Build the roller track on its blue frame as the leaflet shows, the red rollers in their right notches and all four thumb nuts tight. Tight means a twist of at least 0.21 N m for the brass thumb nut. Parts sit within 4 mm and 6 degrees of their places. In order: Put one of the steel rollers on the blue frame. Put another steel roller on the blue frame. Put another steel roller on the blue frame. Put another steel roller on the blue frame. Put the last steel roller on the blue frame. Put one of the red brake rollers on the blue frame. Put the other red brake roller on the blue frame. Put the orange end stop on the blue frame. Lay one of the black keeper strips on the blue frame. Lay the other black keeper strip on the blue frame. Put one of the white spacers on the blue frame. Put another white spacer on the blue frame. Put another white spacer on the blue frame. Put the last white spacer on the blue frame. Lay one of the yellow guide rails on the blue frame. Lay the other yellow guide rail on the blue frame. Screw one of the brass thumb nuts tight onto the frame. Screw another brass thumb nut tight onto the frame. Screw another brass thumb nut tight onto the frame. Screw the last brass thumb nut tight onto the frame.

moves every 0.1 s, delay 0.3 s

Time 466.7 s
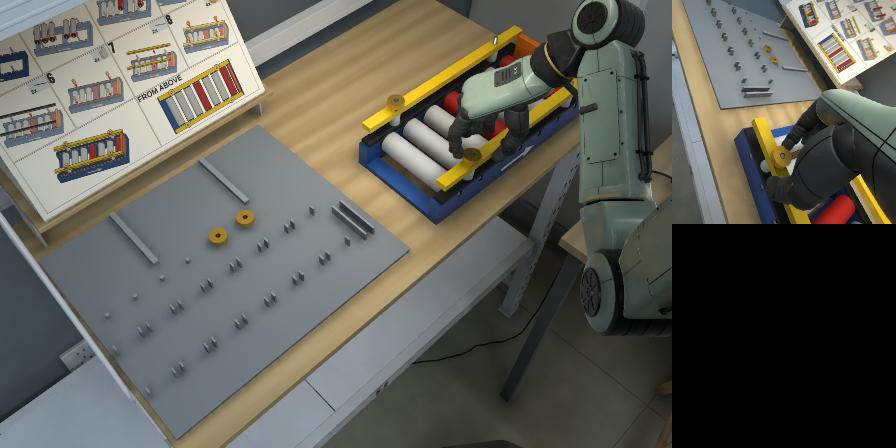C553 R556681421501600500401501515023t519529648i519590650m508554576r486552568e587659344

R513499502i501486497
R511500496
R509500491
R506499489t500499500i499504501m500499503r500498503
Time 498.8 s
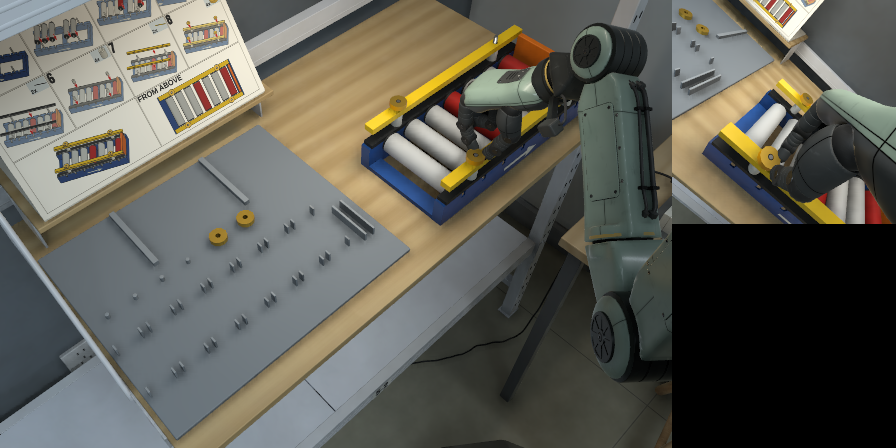C553 R557681425500600502422499563000t518545646i522569649m508554575r487551567e586660330

hold
R497500490t506488504i500502500
Rt506490503
Rt507489503i500499499
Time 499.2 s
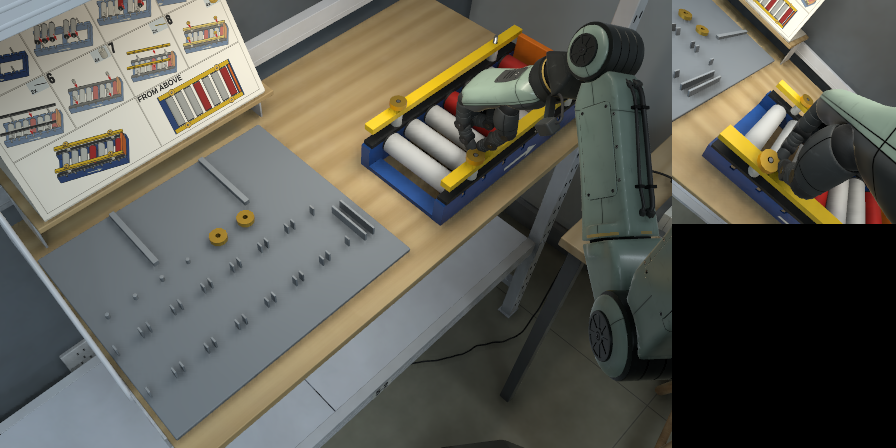C553 R556681424500600501422499563000t514552643i522570649m508554575r487551567e586660330

Rt508483504i500503499m500499502r500499502
Rt509475505i499510500m500500502r500498506
Rt511473505i499512500m500499508r500497508
Rt507483502i499509500m500499505r500498508
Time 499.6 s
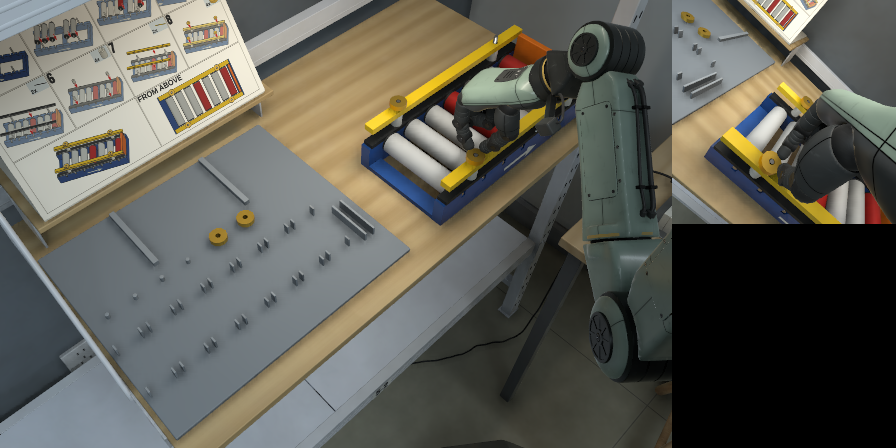C553 R556680424500600501422499562000t513549643i521574650m508554576r487551567e586660330

Rt499499500i499502500m500499509r500499506
Rt496507500m500500507r500500504
Rt496508500i500498501
R500498500
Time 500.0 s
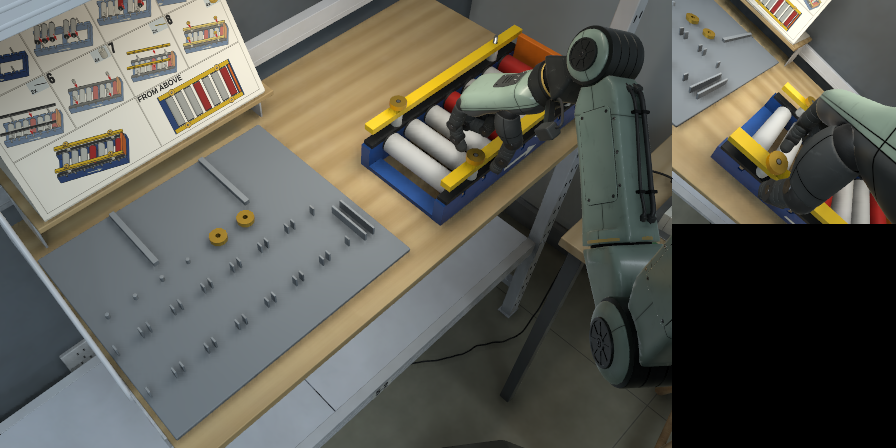C553 R555681422500600500422500562031t524519649i520587649m508552582r487548576e586660329

Rm500500501
R500497500
R500490500
R499481500
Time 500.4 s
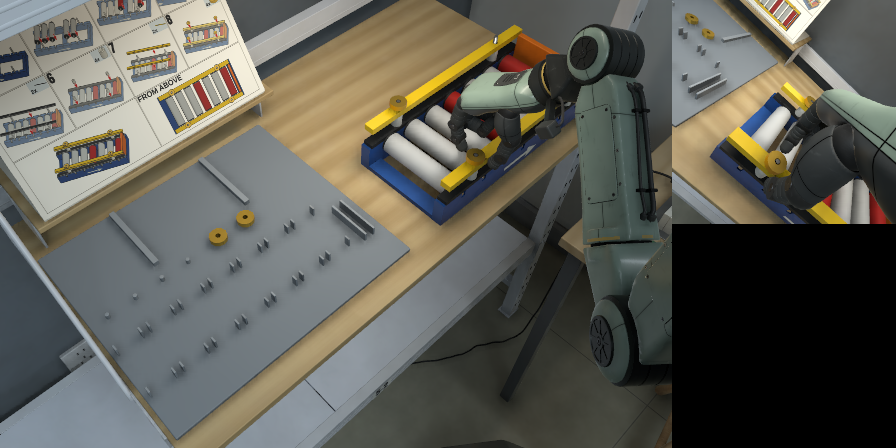C553 R556681422500600500422500562022t520528649i520585650m508552589r487548579e586660329

R490478499500501500500
R477481497500503500500
R463492494500504500500
R453506493500504500500
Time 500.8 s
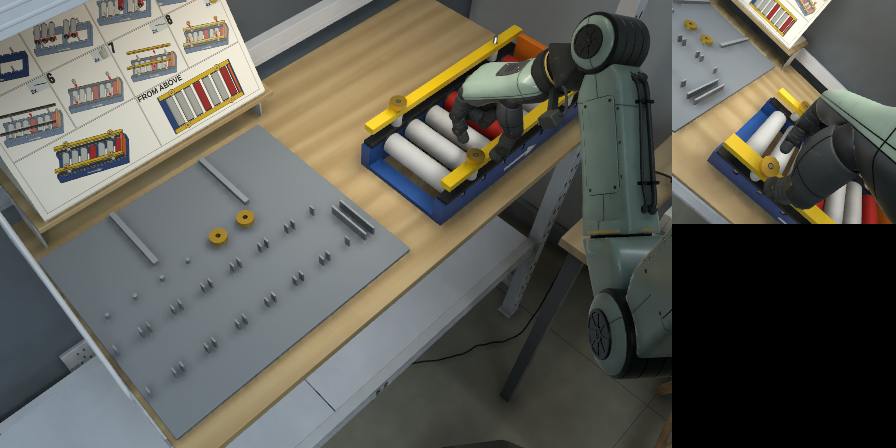C553 R555675422500600501422500563022t520528649i520585651m508552589r487548579e586660332

R449513493500504500500
R448515493500504500500
R448515492500504501500
R448514492501504501500
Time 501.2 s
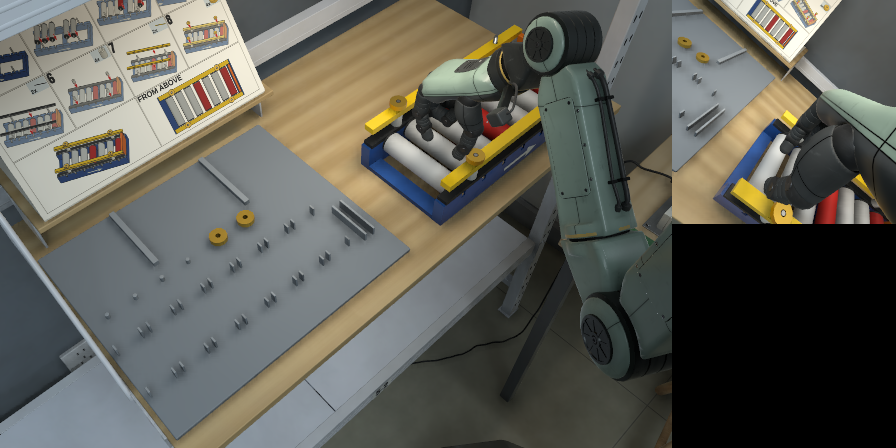C553 R538674420501600500426500567022t520528649i520585651m508552589r487548579e585660332

R448514493501504501500
R448515493500504501500
R447515492500504501500
R447514493501504501500
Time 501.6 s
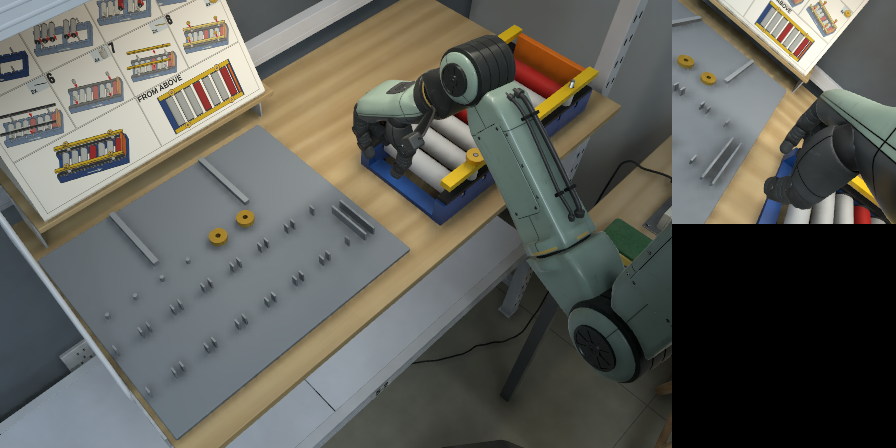C553 R515680416502600500430501572022t520528649i520585651m508552589r487548579e582660333

R448515493501504502500
R448515493500505501500
R450514493500504501500
R452513493501504501500
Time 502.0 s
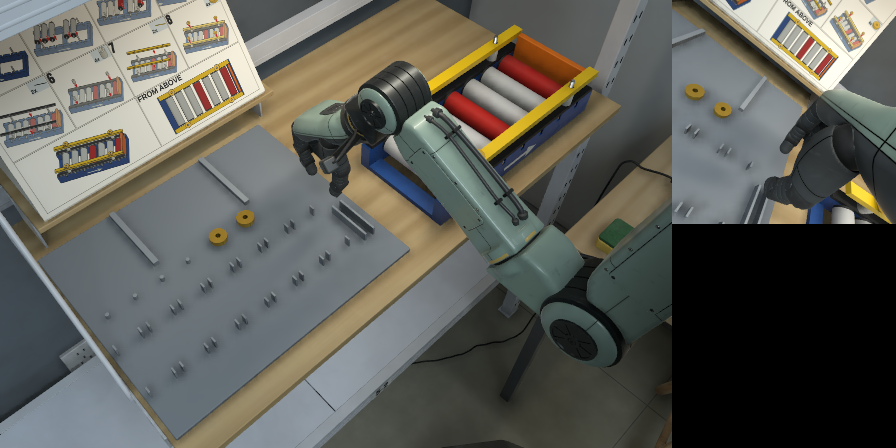C553 R492686413501600500435501576022t520528649i520585651m508552589r487548579e574659337

R460512494500503501500
R468509496500502501500
R481505498
R493502499501501501500
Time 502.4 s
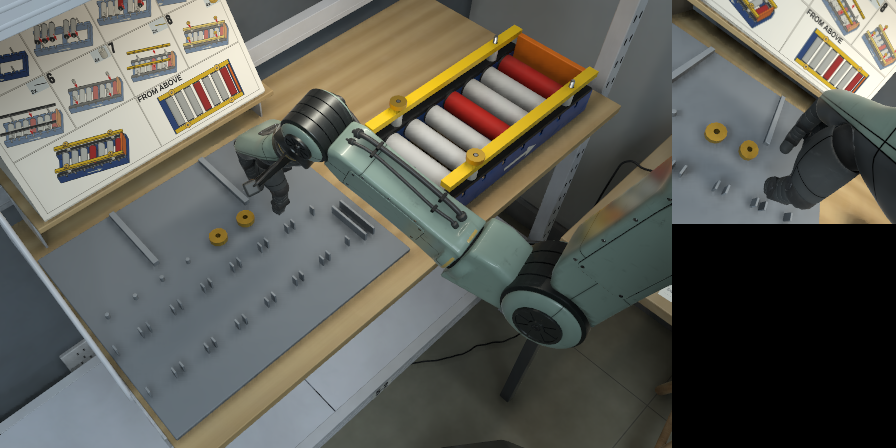C553 R470692409501600500440501580022t520528649i520585651m508552589r487548579e562656342

hold
R501500500
hold
R500504500
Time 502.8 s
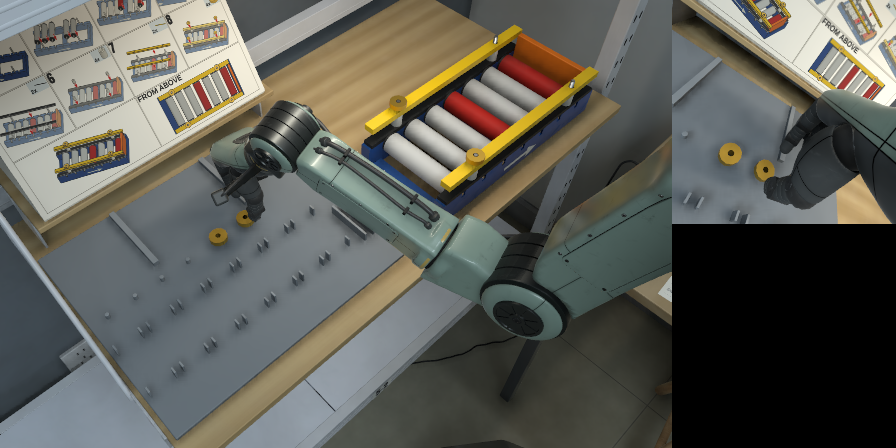C553 R463694409501600501442500581022t520528649i520585651m508552589r487548579e556654343

R499509500499500500500
R499513499
R499515499
R499514499500500501500
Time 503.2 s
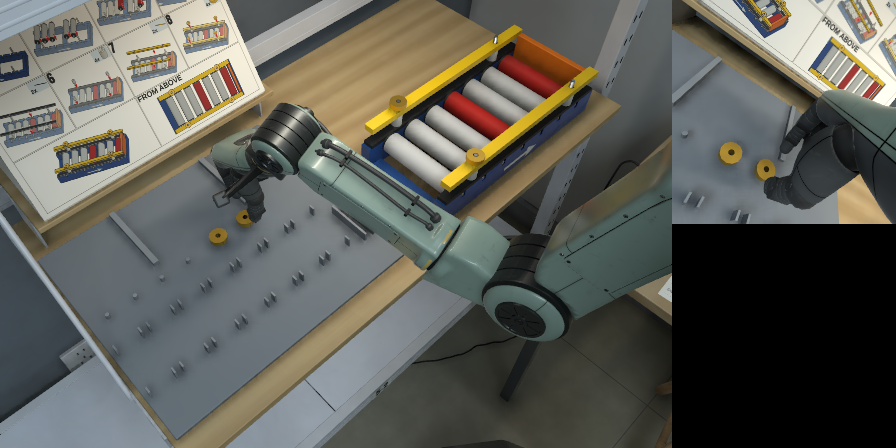C553 R463696409500600500442500581022t520528649i520585651m508552589r487548579e557654343

R500511499
R500506499
hold
hold
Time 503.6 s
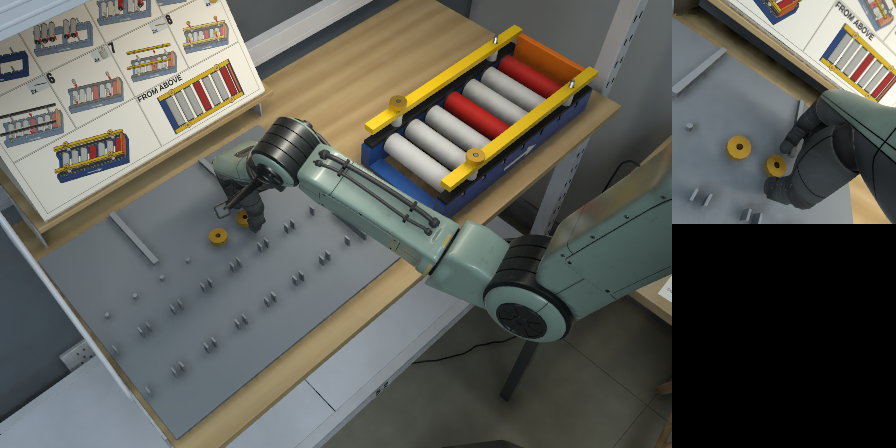C553 R463702408500600500442500581022t520528649i520585651m508552589r487548579e557655343

R500500500t499502500i500497500
Rt500505500i501494500
Rt500506500i501493500
Rt500506500i501492500
Rt500505500i501493500
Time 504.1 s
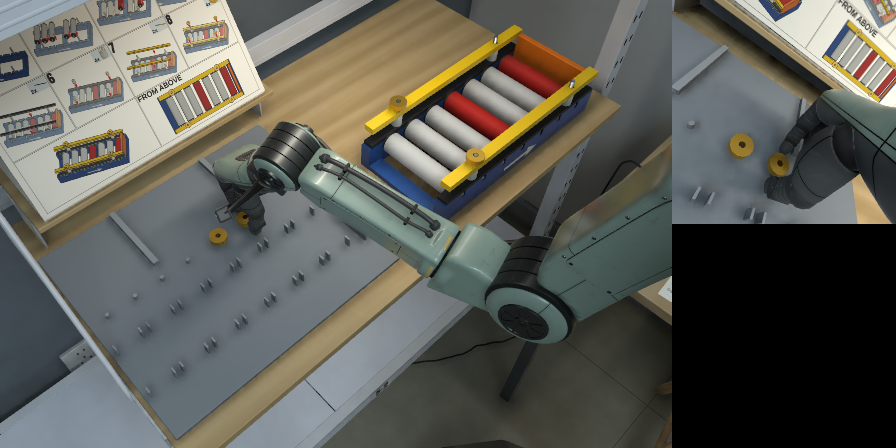C553 R462703408500600500442500581020t520529649i520584651m508552589r487548579e558655342

Rt500502499i500496499
Rt501506498i501492497m500500499r500500499
Rt501510497i502489496m500500496r500500496
Rt501512497
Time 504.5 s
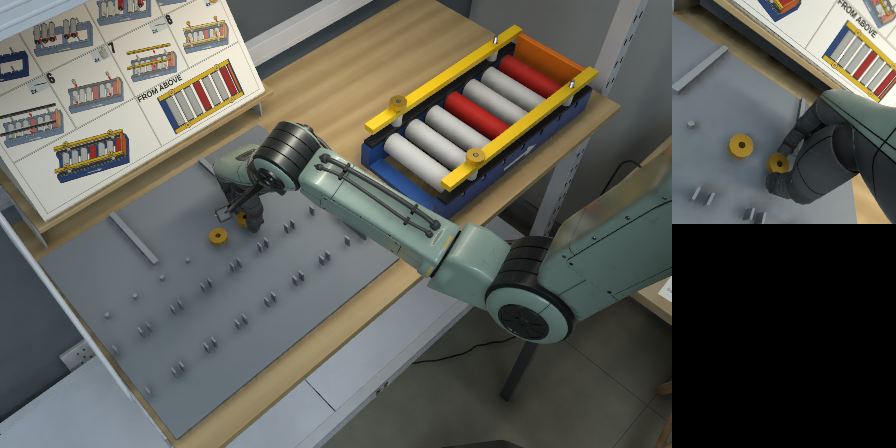C553 R462703408499600500442500581013t520533650i521578651m508552589r487548579e558655342

R500492500m500500496r500500496
R501481501500499500500m500500496r500500497
R508473507500498500500m500500496r500500497
R518470514500497500500m500500496r500501497
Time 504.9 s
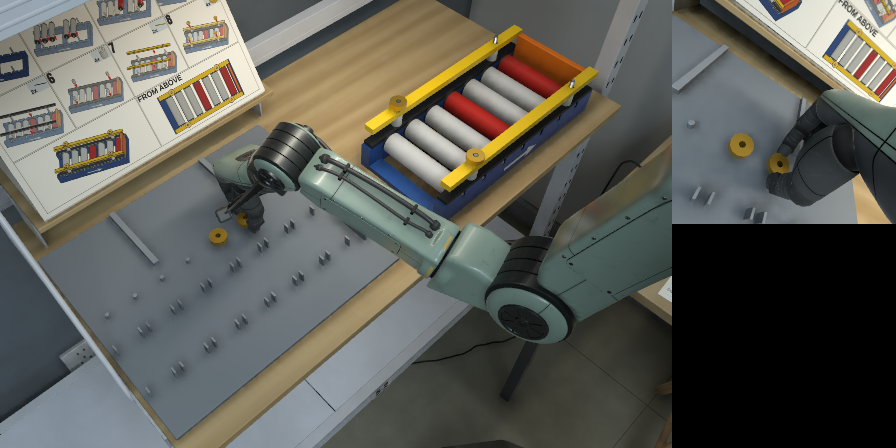C553 R463703408500600500442500581012t519534649i521576650m508552586r487548576e558655342

R529474523500496500500
R537480529500496500500t502510498m500500496r500501497
R541484533499496499500
R541485533499495499500t503511498m500501497r500501498
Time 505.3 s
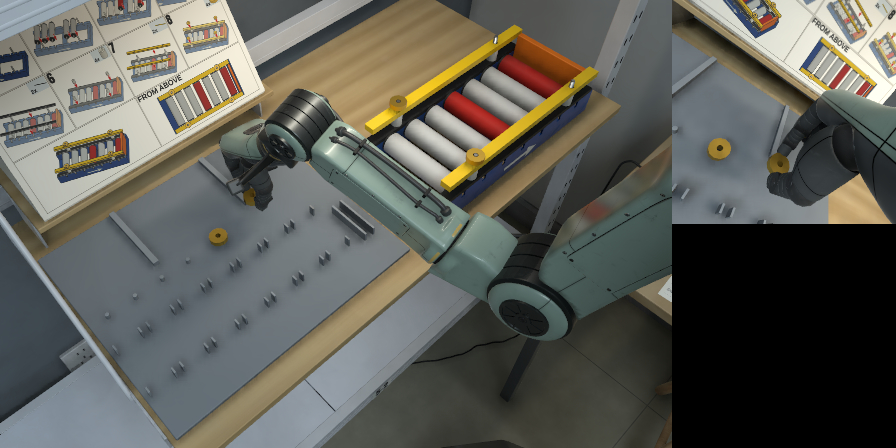C553 R468691412499600500439499579012t519534649i521577650m508552580r487549571e559655344

R541485533500495500500
R542485532500496500500i500490498m500501499r500502499
R542484532500496499500
R541484533500496499500
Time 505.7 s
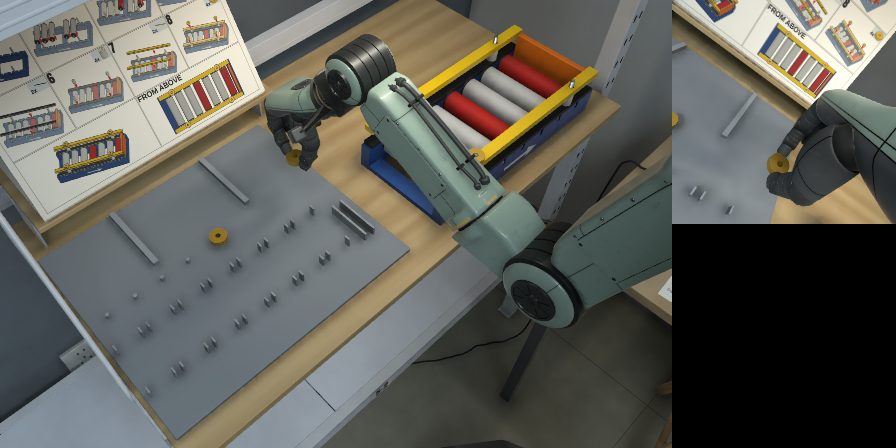C553 R486684427499600499433500574012t520534649i521577650m508553577r487550569e564655348

R541487533500496500500
R542489533500496500500
R542493534500496499500
R543497534500495499500
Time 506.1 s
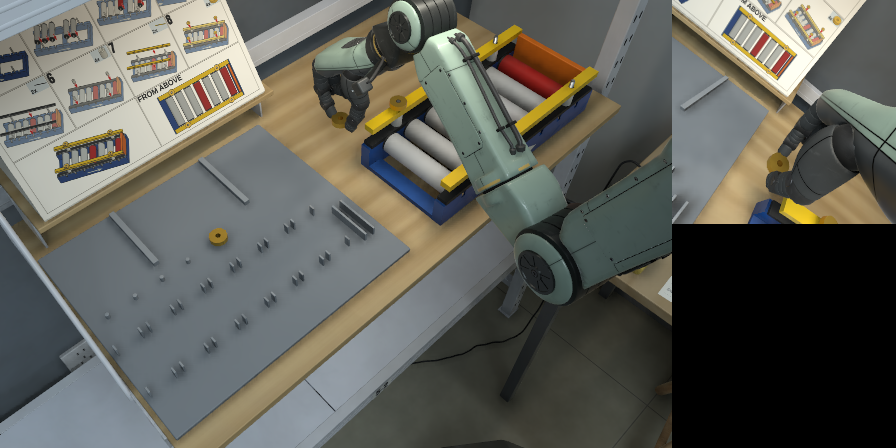C553 R504677441499600500428500570012t520534649i520577651m508554576r487552568e568655355

R543499534500495499500
R543500534500496500500
R543500534500496500500
R543500534500496499500
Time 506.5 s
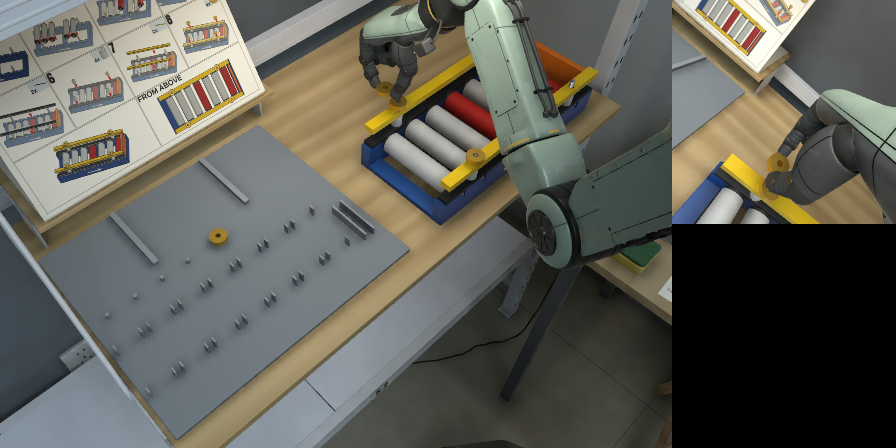C553 R523674456499600499423500564012t520534649i520577651m508554576r487552568e573652364

R543499534501496499500
R543500533501496500500
R543500533500496500500
R543499534500496500500
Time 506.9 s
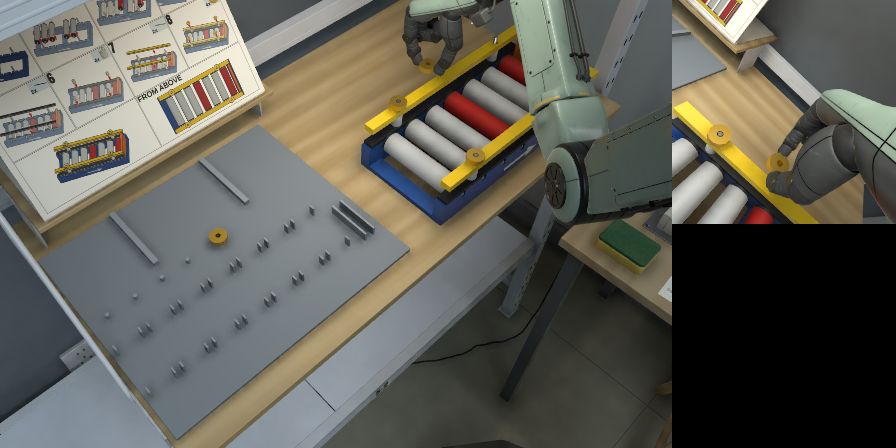C553 R542675471500600499419500559012t520534649i520577651m508554576r487552568e579647376

R541499533501496500500
R539500530501496500500
R532501525500497499500
R524503519500498499500
